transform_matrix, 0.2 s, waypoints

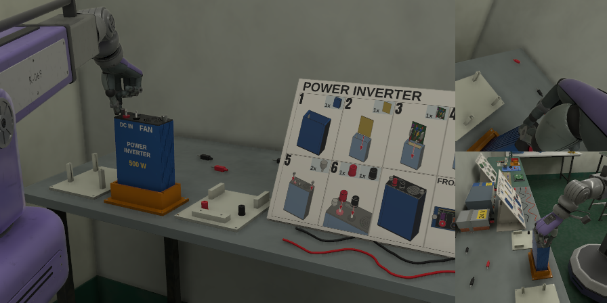R 784 48 212, 0 -1 -100, 100 -10 0, 0, tips 19 43 121, 18 54 120, 6 35 82, -8 30 76, -17 32 65. Base. Camera -546 -453 535, 94 18 -29, 18 -98 -2
matrix: 0.097 0.995 0.003 0.784 0.995 -0.097 -0.007 0.048 -0.006 0.004 -1.000 0.212; gripper: 0.000; thumb: 0.019 0.043 0.121; index: 0.018 0.054 0.120; middle: 0.006 0.035 0.082; ring: -0.008 0.030 0.076; little: -0.017 0.032 0.065
base: 0.000 0.000 0.000

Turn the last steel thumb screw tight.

matrix: 0.098 0.995 0.003 0.784 0.995 -0.098 -0.007 0.047 -0.007 0.003 -1.000 0.212; gripper: 0.002; thumb: 0.012 0.034 0.122; index: 0.019 0.065 0.123; middle: 0.006 0.034 0.081; ring: -0.008 0.029 0.075
